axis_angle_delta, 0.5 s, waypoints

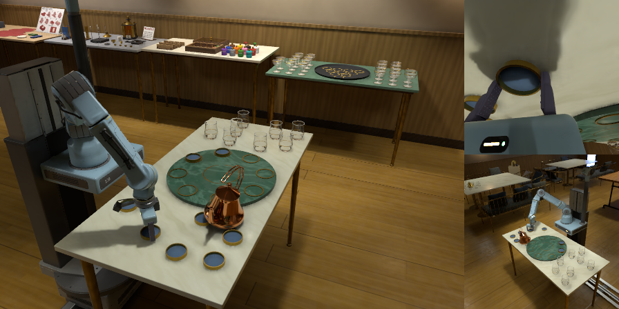R 485 -206 16, 0 0 -100, -70 71 0, 68. Base. Camera 1137 -1025 827, -34 81 -47, 92 39 0

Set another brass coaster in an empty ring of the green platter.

position: 0.4 0.9 2.3; rotation: 0.07 0.02 1.00 0.5; gripper: 5.8
base: 0.0 0.0 0.0
